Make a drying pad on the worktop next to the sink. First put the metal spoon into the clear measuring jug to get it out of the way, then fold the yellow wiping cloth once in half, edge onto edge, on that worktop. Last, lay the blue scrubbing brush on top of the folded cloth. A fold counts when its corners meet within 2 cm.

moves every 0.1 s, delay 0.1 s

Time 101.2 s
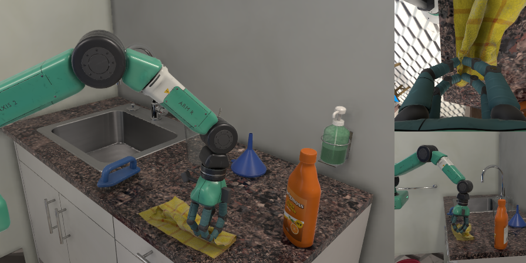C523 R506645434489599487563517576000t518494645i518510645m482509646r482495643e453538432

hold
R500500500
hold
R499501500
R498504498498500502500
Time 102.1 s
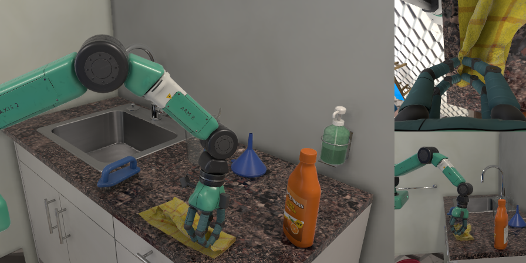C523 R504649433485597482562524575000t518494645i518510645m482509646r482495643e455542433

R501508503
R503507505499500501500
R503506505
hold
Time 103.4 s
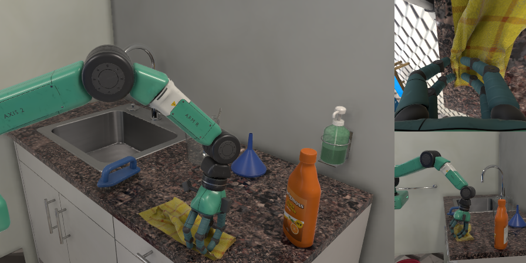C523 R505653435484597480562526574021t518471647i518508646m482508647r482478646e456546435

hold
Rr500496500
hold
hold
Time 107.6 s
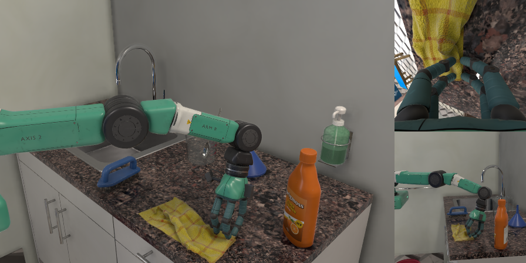C523 R520654449484595472557532576007t518485647i518508646m482508647r482485647e460576445

hold
Rt500518494i500495497m500494497r500517493
hold
Rt500513495m500495497r500514493
hold
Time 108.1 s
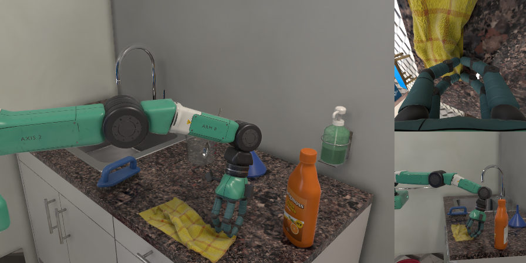C523 R520654449484595472557532576000t518497644i518509646m482508646r482493644e460576445

Ri500494497
hold
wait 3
R500495500501500499500
R500490500503501498500
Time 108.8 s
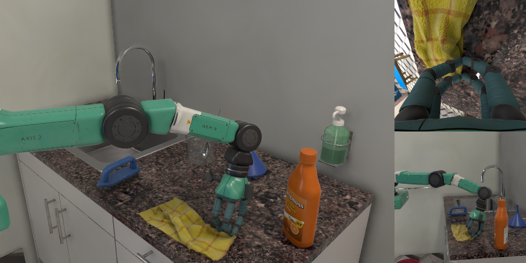C523 R520653449484595472557532576000t518498643i518510646m482509646r482495642e460574445

R500487500505502497500
R500488500506502497500
R501487500507502497500
R501486501508503497500
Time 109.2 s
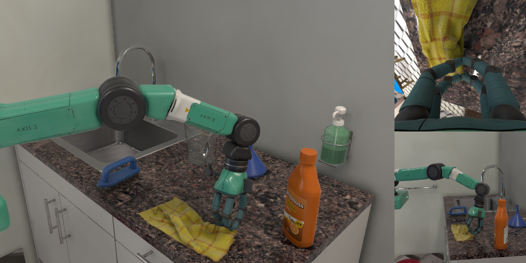C523 R521648449488597480560523576000t518498643i518510646m482509646r482495642e459562443

R501488501508503497500
R501491501506502497500
R501495501r500507497
hold
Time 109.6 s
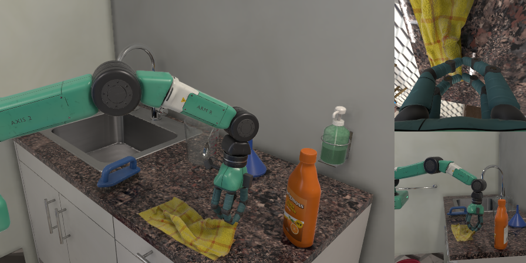C523 R521644450492599489563514576000t518498643i518510646m482509646r482496642e458554440

hold
hold
R504500498502500499500
R507500497503500498500
R509500495503500498500
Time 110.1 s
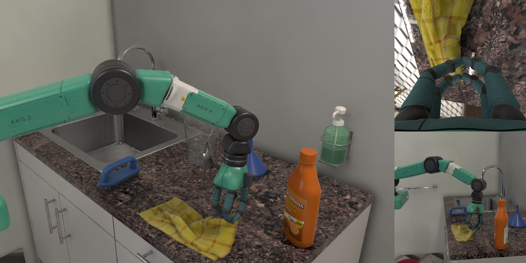C523 R522644450492599490564512576000t518498643i518510646m482509646r482496642e458555439

R509500495503500498500
R508500496503500497500
R507500496503500497500
hold
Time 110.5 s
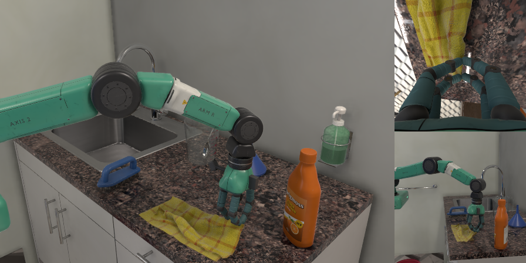C523 R526644448496600495564507577000t518498643i518510646m482509646r482496642e459555436

R502500499
hold
hold
R500503502501500499500
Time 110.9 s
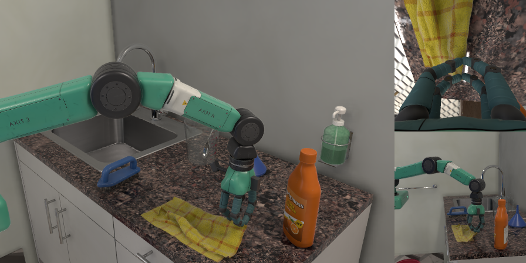C523 R527644447497600496564506577000t518498643i518510646m482509646r482496642e459555436

R500506503502500499500
R500508504502500499500
R500509504502500498500
R500509505
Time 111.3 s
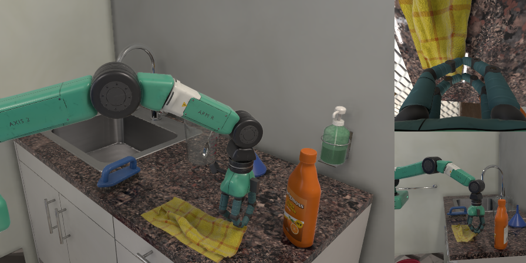C523 R527646449498600498564503577000t518498643i518510646m482509646r482496642e459555436

R500507504502500499500
hold
hold
hold
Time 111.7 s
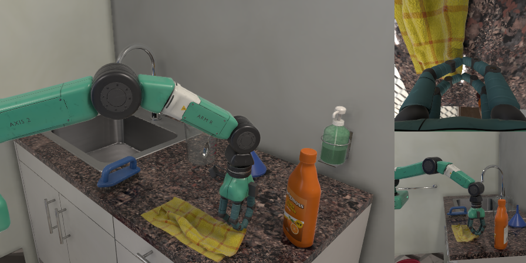C523 R527649450499600500564500577000t518498643i518510646m482509646r482496642e459555436

hold
R500501501502500498500
R500501500504500496500
R500501500507501494500
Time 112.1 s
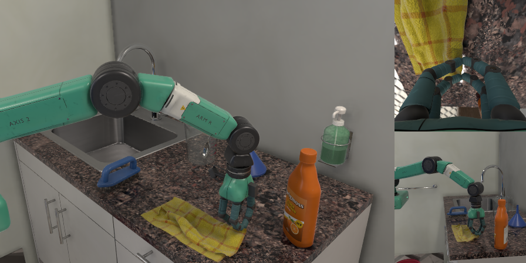C523 R527649450502600503564496577000t518498643i518510646m482509646r482496642e459553435

R499502500510501492500
R499503500512500490500
R499502499512500490500
R499502499511500491500
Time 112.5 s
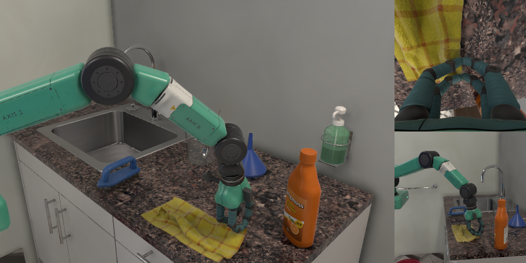C523 R527650451515597518563476574000t518498643i518510646m482509646r482496642e457545430

R499503499509499493500
R499505501506499494500
R499507501505500496500
R499507501504500497500
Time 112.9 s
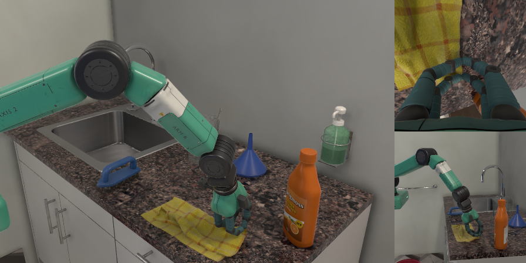C523 R527652451524593528560463571000t518498643i518510646m482509646r482496642e456543427

R499507501503500498500
R499504501502500498500
hold
hold
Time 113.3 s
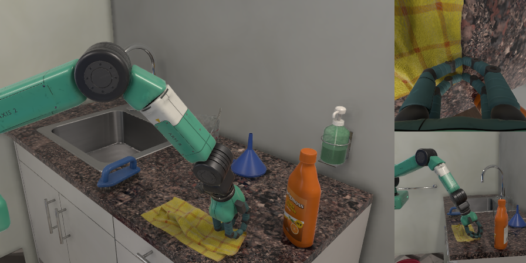C523 R526654452526591531559459570000t518498643i518510646m482509646r482496642e457543426

hold
Rt500494504i500510501m500510501r500497504
Ri500511500m500510500
Ri500511500m500511500r500496504
Ri500512500m500512500
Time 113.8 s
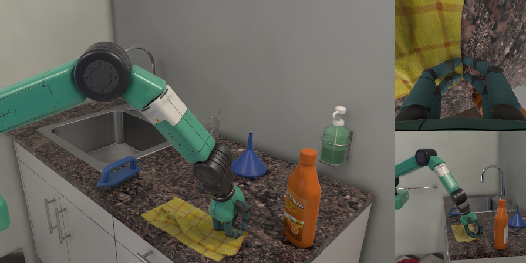C523 R526654452526591531559459570008t518493646i518518646m482517646r482493646e457543426

Ri500512501m500513501
hold
Ri500505500
Rm500502500
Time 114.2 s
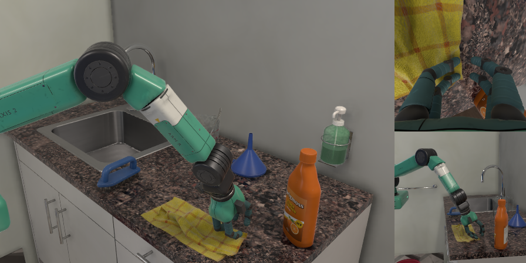C523 R526653452526591531559459570021t518493647i518530647m482530647r482492647e457543426

hold
hold
R499494500499500501500
R498487501498500502500
R497481502497500502500
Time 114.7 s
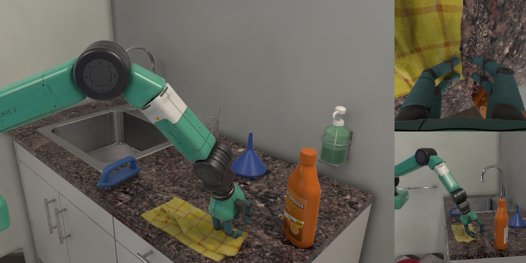C523 R526651452525592530559461571023t518493647i518531647m482531647r482492647e456541427

R494480502496500503500
R488483503496500504500
R480486505496501505500
R469491507494501506500
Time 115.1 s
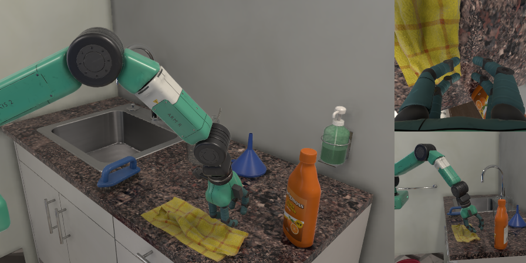C523 R521644453520595525561468572023t518493647i518531647m482531647r482492647e452534429

R461495509493501507500
R456497510493501507500
R455498509492500507500
R454497509492499507500
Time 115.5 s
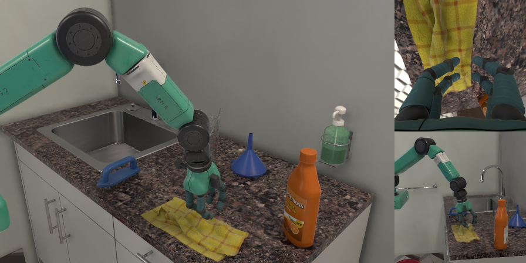C523 R503642457511598514564482574023t518493647i518531647m482531647r482492647e445526436

R455497510492499507500
R457498509492500506500
R462498508493499505500
R471498506495499504500
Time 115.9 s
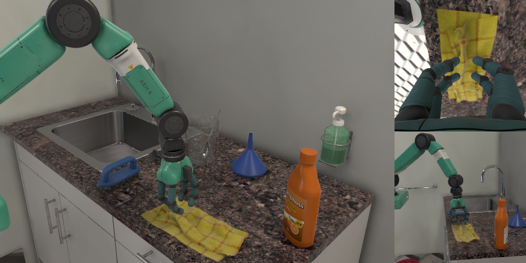C523 R485641460503600503565495576023t518493647i518531647m482531647r482492647e439519442

R481499504496499503500
R491500502
hold
hold
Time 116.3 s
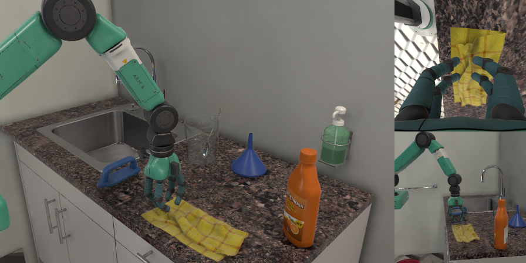C523 R479641461500600500564500577023t518493647i518531647m482531647r482492647e437518444

hold
R500501500500497501500
R499501501500494501500
R498502502499490501500
R497502502499486502500
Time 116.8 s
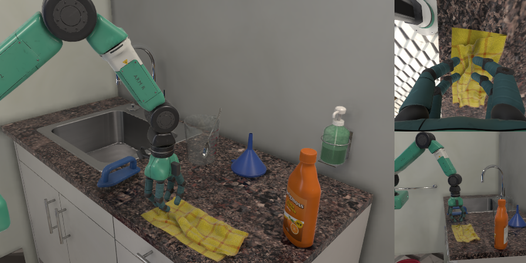C523 R479641461499600499557501582023t518493647i518531647m482531647r482492647e437519445

R496503503500483502500
R496504503500482502500
R495504503500481503500
R496504503500481503500
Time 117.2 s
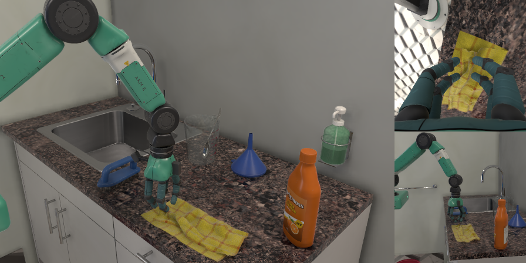C523 R477643463496600498534503594023t518493647i518531647m482531647r482492647e438520446

R496503503500481502500
R496503503500481502500
R496503503500481503500
R496504503500482503500
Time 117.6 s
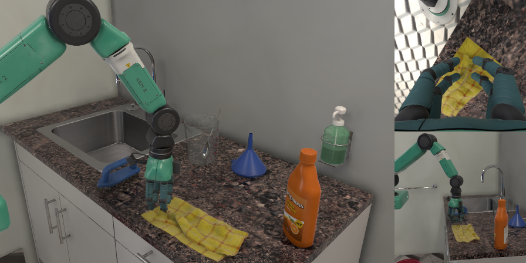C523 R475644464493600497507503600023t518493647i518531647m482531647r482492647e438521448

R496504503500482503500
R496503503501481503500
R496503503501481503500
R496504503501482503500
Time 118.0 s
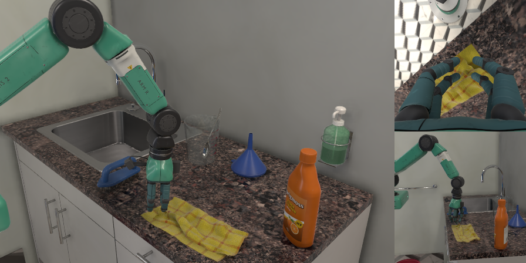C523 R474646465490599496479502598023t518493647i518531647m482531647r482492647e439523449

R496503503501484502500
R497503502501486502500
R498503501500490501500
R499504501500494501500
